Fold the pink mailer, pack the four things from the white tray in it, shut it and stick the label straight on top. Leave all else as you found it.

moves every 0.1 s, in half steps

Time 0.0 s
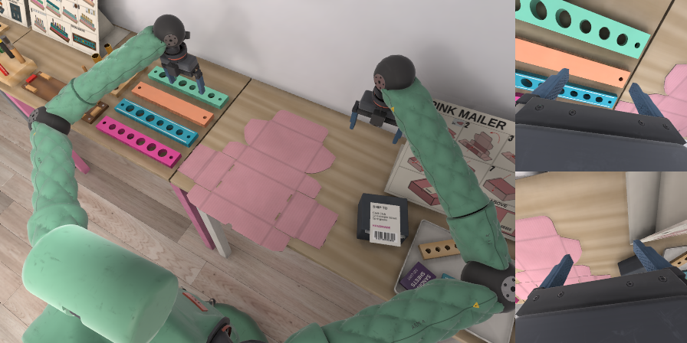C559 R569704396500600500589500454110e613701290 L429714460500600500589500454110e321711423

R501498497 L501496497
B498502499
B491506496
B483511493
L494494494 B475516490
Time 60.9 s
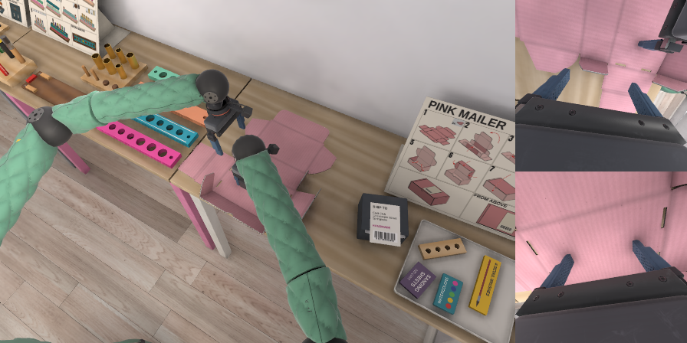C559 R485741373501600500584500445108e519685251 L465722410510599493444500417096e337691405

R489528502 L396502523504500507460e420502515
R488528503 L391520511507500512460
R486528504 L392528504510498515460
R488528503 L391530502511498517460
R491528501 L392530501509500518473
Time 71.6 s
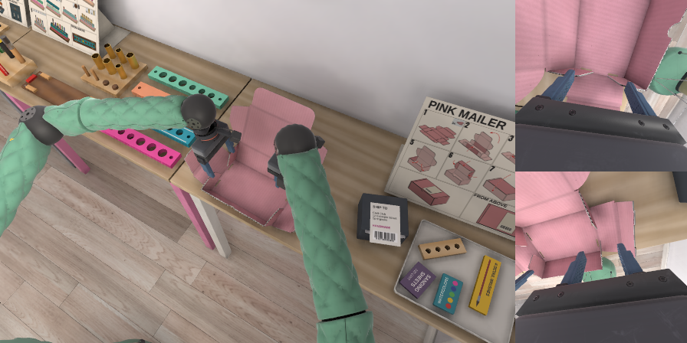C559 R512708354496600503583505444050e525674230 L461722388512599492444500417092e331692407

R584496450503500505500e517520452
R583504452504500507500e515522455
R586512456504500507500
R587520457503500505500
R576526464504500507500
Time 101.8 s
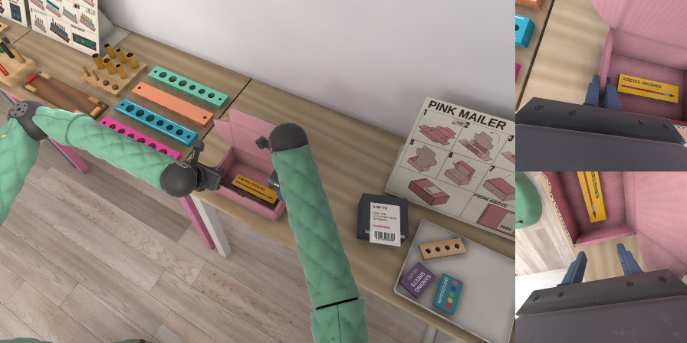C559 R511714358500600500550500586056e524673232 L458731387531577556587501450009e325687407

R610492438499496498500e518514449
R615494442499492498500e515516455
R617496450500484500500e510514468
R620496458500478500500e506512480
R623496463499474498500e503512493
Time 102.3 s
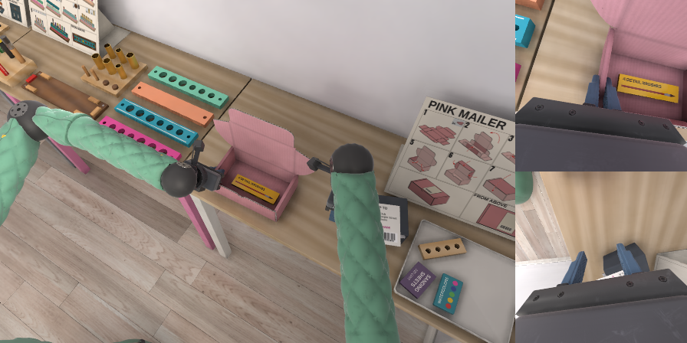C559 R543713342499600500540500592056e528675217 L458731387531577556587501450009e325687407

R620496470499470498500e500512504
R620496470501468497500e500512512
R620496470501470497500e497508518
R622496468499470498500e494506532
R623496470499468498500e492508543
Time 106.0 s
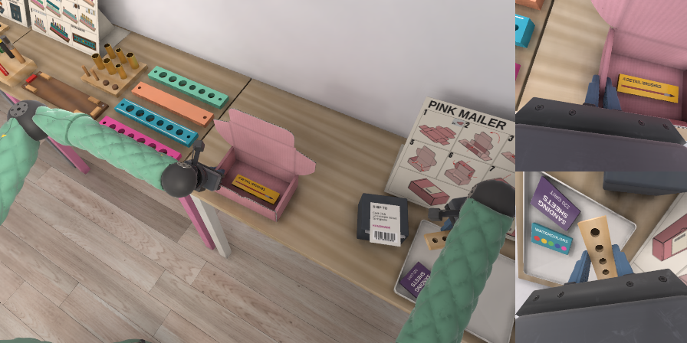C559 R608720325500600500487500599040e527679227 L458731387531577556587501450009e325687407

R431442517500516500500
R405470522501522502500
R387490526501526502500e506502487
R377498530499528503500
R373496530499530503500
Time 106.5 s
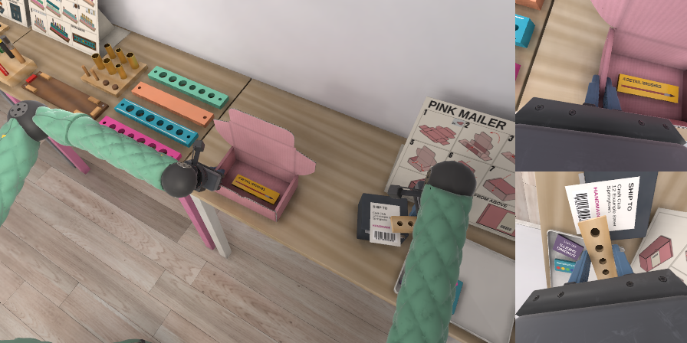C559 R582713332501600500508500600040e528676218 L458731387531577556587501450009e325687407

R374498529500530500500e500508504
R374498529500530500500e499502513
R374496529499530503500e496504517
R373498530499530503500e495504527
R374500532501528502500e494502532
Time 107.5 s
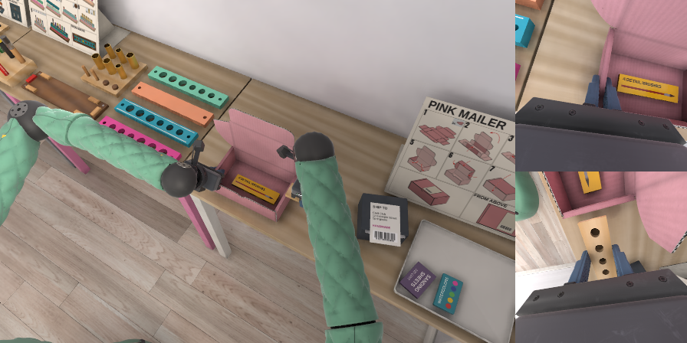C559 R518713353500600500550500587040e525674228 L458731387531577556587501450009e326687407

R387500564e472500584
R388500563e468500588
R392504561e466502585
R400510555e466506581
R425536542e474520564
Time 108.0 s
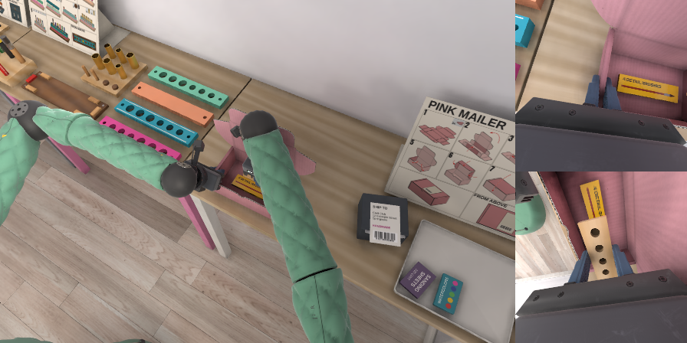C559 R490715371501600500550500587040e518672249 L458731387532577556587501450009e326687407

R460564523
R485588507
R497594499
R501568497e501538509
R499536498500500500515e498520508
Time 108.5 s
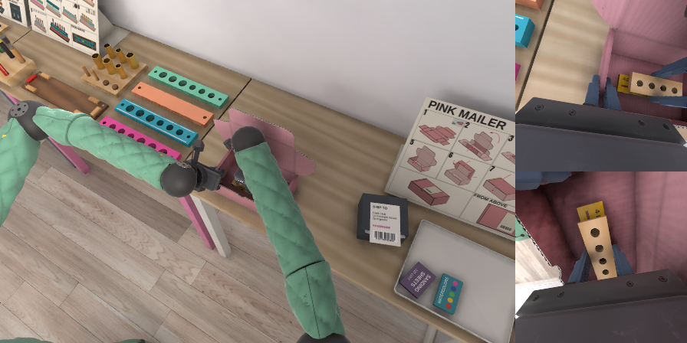C559 R485736375500600500550500587040e518681253 L458731387532577556587501450009e325687407

R498510497500500500513
hold
hold
hold
hold
R500452500502500499507
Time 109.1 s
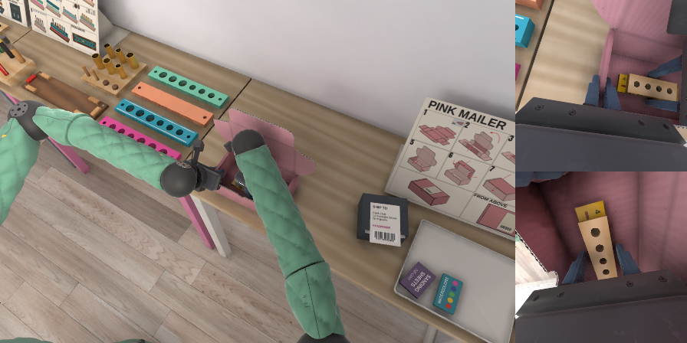C559 R484738374500600500550500587053e518682252 L458731387532577556587501450009e325687407

R502410499502500499508
R506396494e492462505
R515408486e494464499
R546434469e508482476
R578470451e521500454
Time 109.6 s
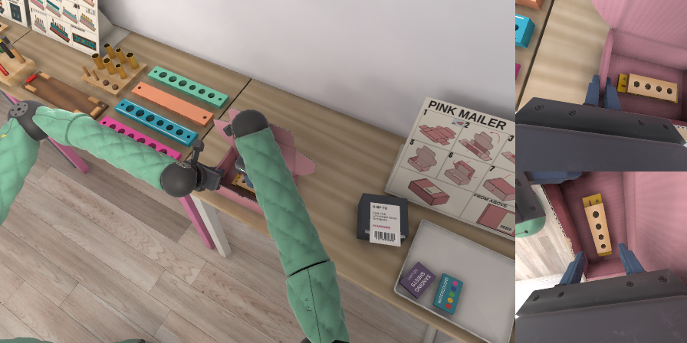C559 R489716371501600500550499586061e518672248 L458731387532577556587501450009e326687407

R599486440e527508441
R604490437e527514438
R606492436e526516439
R604494437500502500500e522516444
R603492435500508500500e518512446
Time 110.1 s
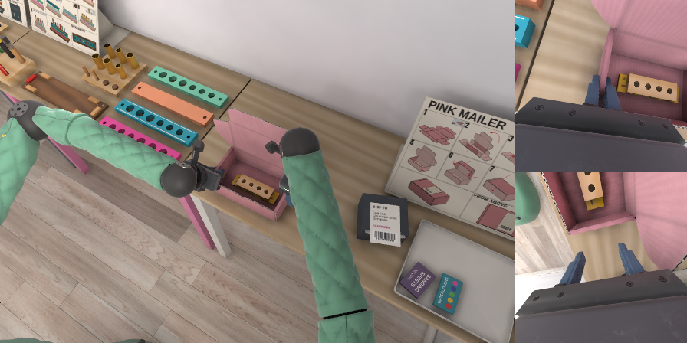C559 R517714354500600501551499586061e525674228 L458731387531577556587501450009e325687407

R607492433500516500500e515508445
R605494434500530500500
R603496435500542500500
R602496434499554498500e508508457
R602496434499560498500e506504461
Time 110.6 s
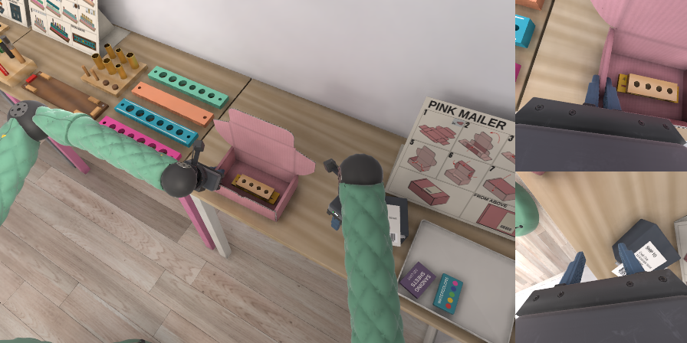C559 R546713335500600500575500566061e529675210 L458731387531577556587501450009e325687407

R599496436500562500500e506510468
R601498435500564500500e505508473
R600498433500564500500e504508476
R598496434499564498500e502506480
R602496434499564498500e501508487
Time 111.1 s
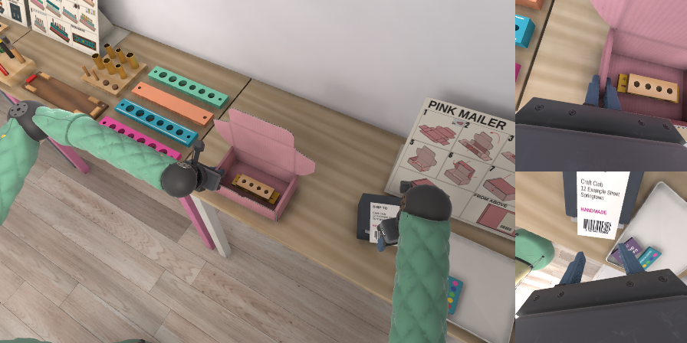C559 R573713317500600500599500511061e530676198 L458731387531577556587501450009e325687407

R602494434500564500500e501508494
R601498432500564500500e501508497
R596502435499560498500e500508504
R580518447499548498500e501516509
R565540457499536498500e503522517
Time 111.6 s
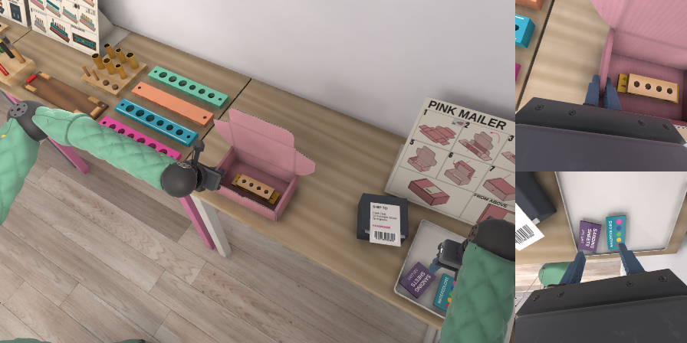C559 R600715299500600500590501457061e530677194 L458731387531577556587501450009e325687407

R541566475499520498500e503532517
R524578485501508497500e505538511
R509552492
R501516497
R496496500500500500500
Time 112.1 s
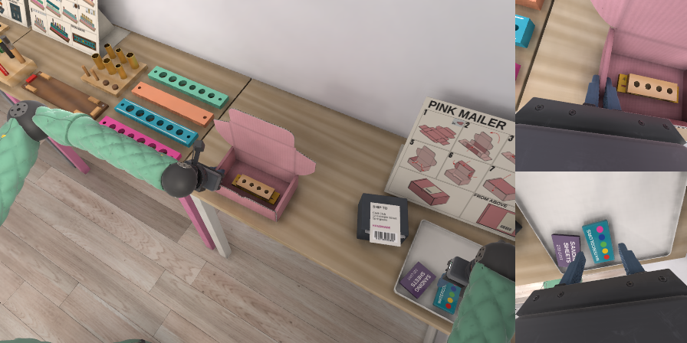C559 R607730295500600500586500448061e531683192 L458731387531577556587501450009e325687407

R496494500
R496498500
R497518499500498500500
R497536499
R496536498
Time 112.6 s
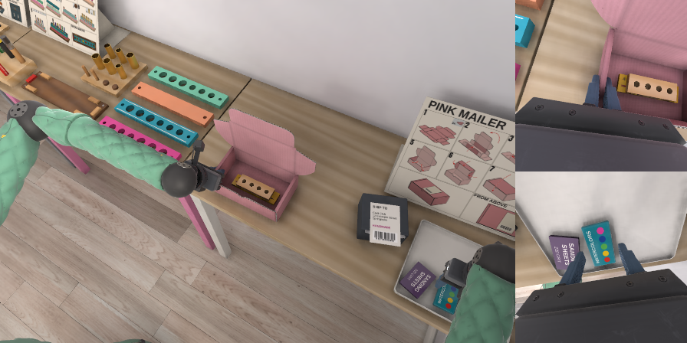C559 R606734295500600500586500449061e531685192 L458731387531577556587501450009e325687407

R496522498
R497514499
R497512499
R497508499
hold
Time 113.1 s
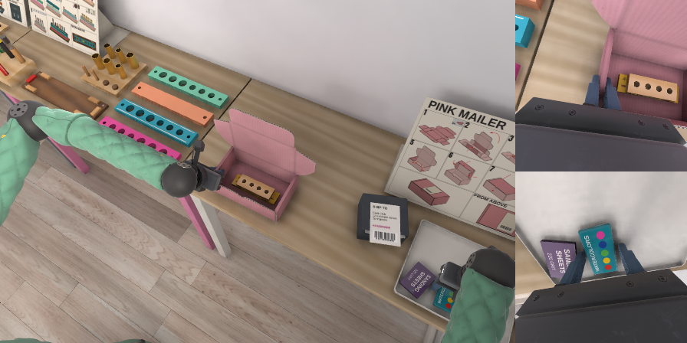C559 R606740295500600500586500449061e531687191 L458731387531577556587501450009e325687407

hold
R497494499500500500480
hold
hold
hold
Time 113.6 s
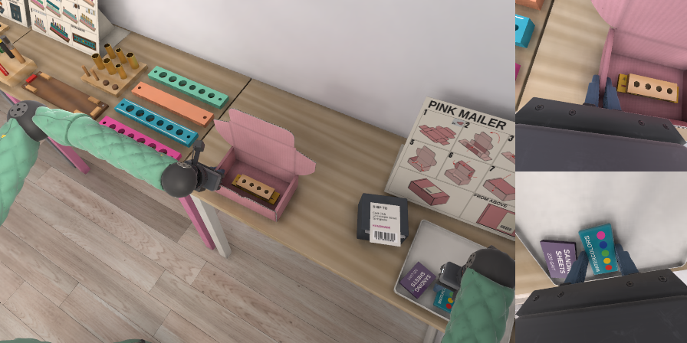C559 R606740295500600500586500449049e531687191 L458731387531577556587501450009e325687407

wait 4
R496496500
hold
hold
hold
R496450500e498482523
R492404503e496464528
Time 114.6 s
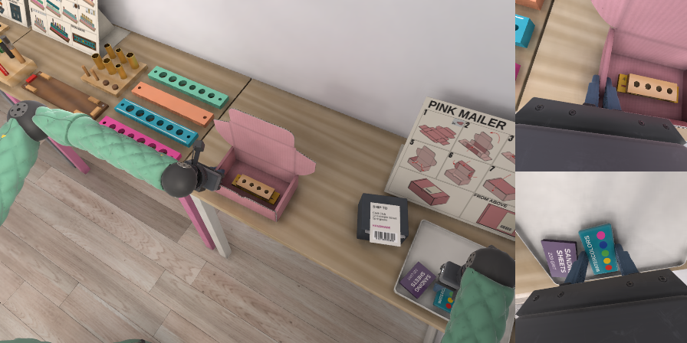C559 R606737295500600500586500449049e531686192 L458731387531577556587501450009e325687407

R485382507e495460529
R479398511e495472529
R458420524e497474533
R435450539
R412472555
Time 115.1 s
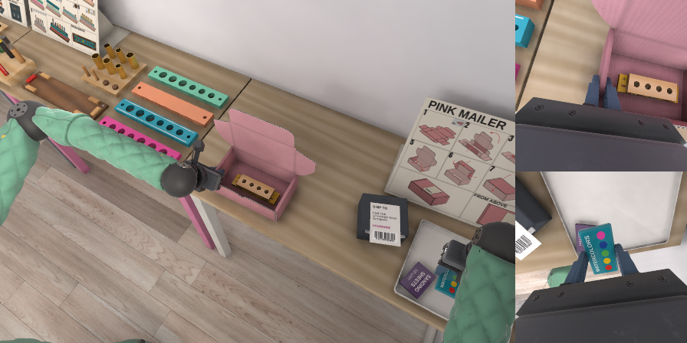C559 R597714300500600500586500449049e530676194 L458731387531577556587501450009e325687407

R395488566e499500532
R390496569e498498539
R390496569e497496544
R389498567
R387496568
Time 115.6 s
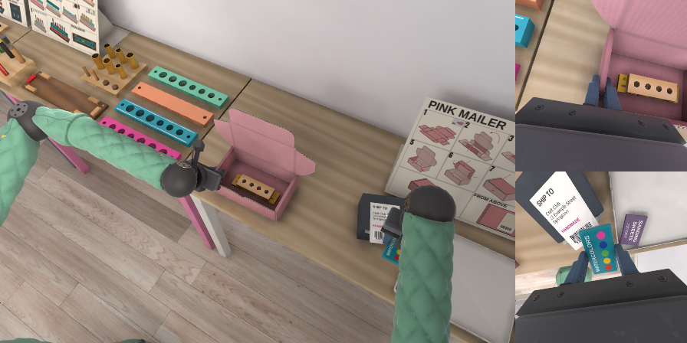C559 R570713319501600500586499449049e529675200 L458731387531577556587501450009e325687407

R386498571e494498558
R388498570e492494562
R390496569e490498567
R392496568e489502573
R389498567e487502577
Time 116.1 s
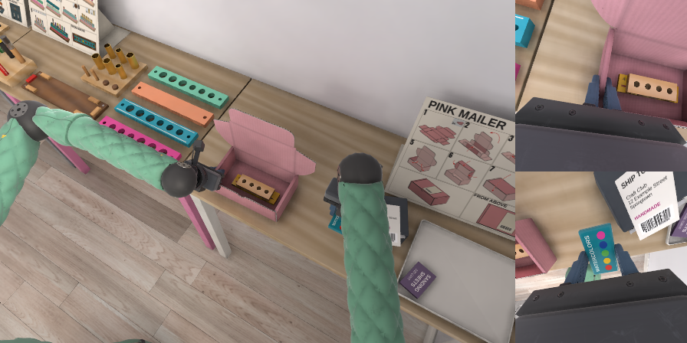C559 R540713339500600500586500449049e528673214 L458731387531577556587501450009e325687407

R389498567e483498579
R388498566e480496581
R389498565e477496580
R388500566e474500587
R388498566e471502589
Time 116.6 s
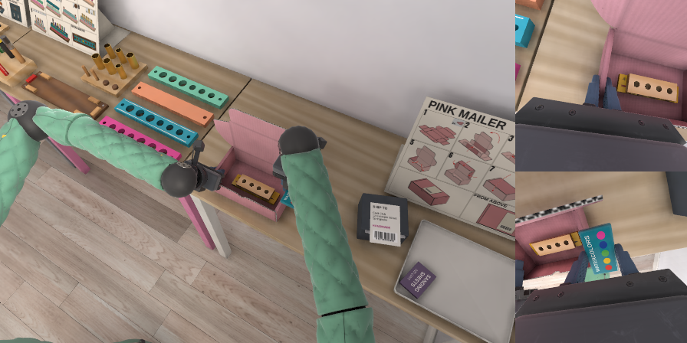C559 R510713358500600500586500449049e523670233 L458731387532577556587501450009e326687407

R389500565e466500590
R391504564e462500590
R410520552
R435544536
R467574518
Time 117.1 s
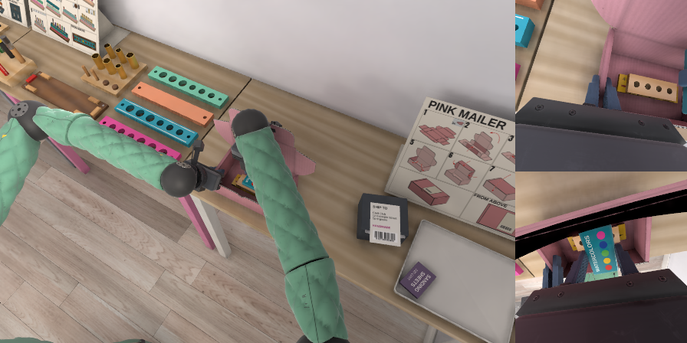C559 R486719374500600500586499449049e516670251 L458731387532576556587501450009e326687407

R490590504e502552518
R501570497
R500536496502498499514
R499510498502498499513
R499500498500500500500
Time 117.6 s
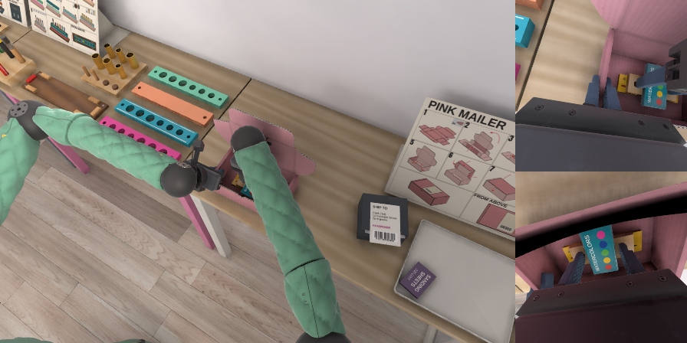C559 R484734375501600500586500450063e517678252 L458731387532576556587501450009e325687407

hold
hold
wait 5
R501498497
hold
hold
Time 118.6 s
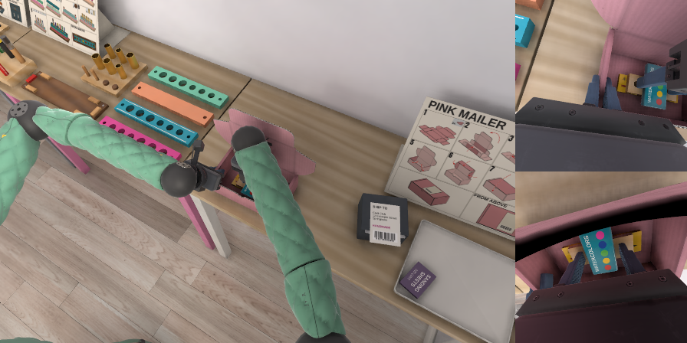C559 R485734375500600500586500449062e517678252 L458731387532576556587501450009e326687407

hold
R501450497500500500507
R502408496500500500504e490466506
R516398488e494458494
R535424473
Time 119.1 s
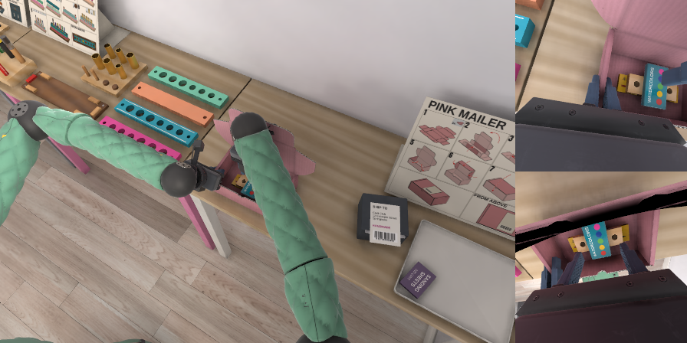C559 R487718373500600500586500449066e517671251 L458731387532577556587501450009e326687407

R571452455
R597480439
R610492434e530514434
R607492433e525508437
R608492432e523512438
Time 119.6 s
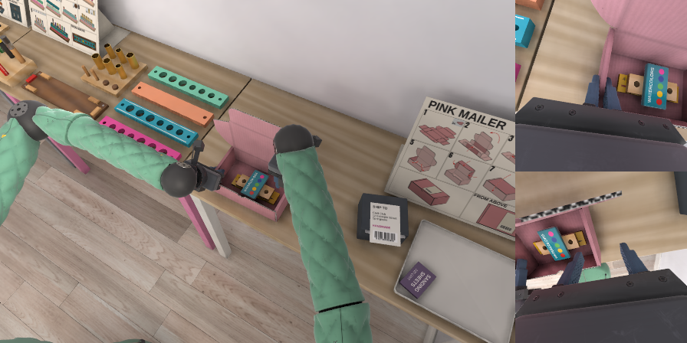C559 R513714356500600500586500450066e523670232 L458731387531576556587501450009e325687407

R607492433500502500500e520518442
R610494434500504500500e517514444
R606494436499508498500e512512452
R608494435499512498500e510510456
R610496434500514500500e509514459
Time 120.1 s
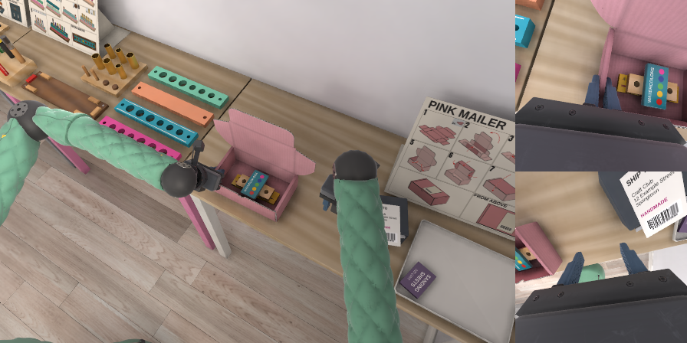C559 R543713338500600500583500444066e528672214 L458731387531576556587501450009e325687407

R606498436500516500500e508516464
R608498435499516498500e506514468
R606498436499516498500e504510476
R610496434499518498500e504512483
R606496436499516498500e503512489
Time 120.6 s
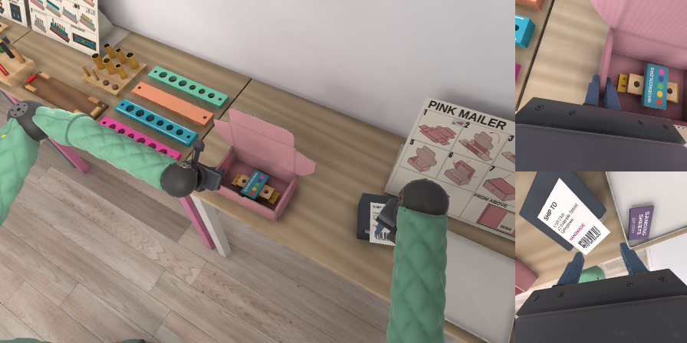C559 R573713319500600500573500431066e529674202 L458731387531576556587501450009e325687407

R603502438502516499500e503512493
R589518446502514499500e502516496
R569540456499510498500
R544566472499506498500
R525580484
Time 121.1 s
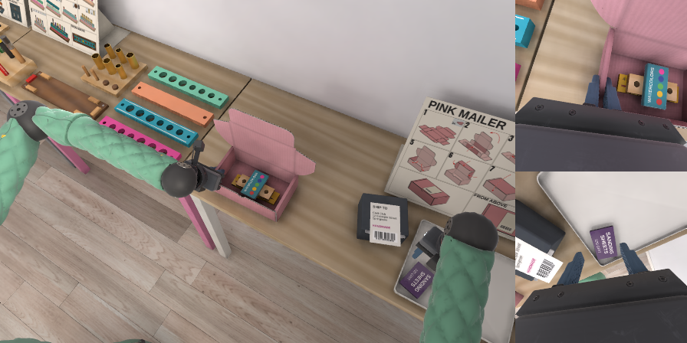C559 R592725307500600500566500425066e530679196 L458731387531576556587501450009e325687407

R512556493
R501516497
hold
hold
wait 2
R497496502
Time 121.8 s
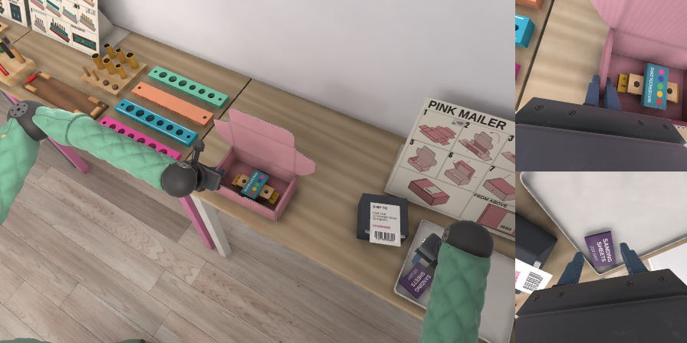C559 R594730306500600500566500425066e531683195 L458731387531576556587501450009e325687407

hold
hold
hold
R497516502e500508523
R497536502500498500500e500514519
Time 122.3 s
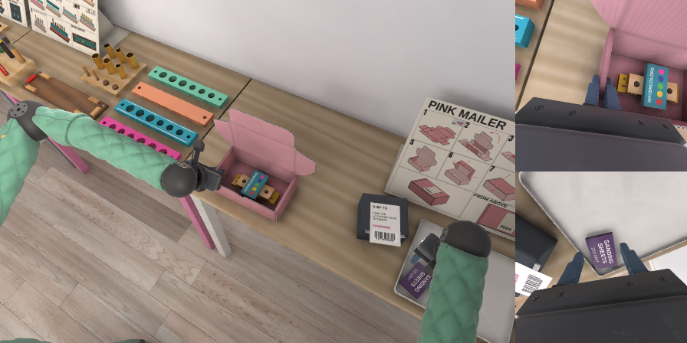C559 R593733307500600500566500425066e531683196 L458731387531576556587501450009e325687407

R497536502
R497524499
R497518499
R497514499
R497506499
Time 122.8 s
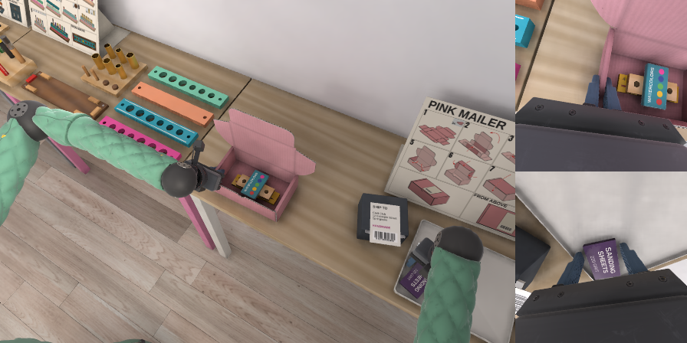C559 R593740307500600500567500425066e531686196 L458731387531576556587501450009e325687407

hold
hold
R497496499500500500480
hold
hold
hold
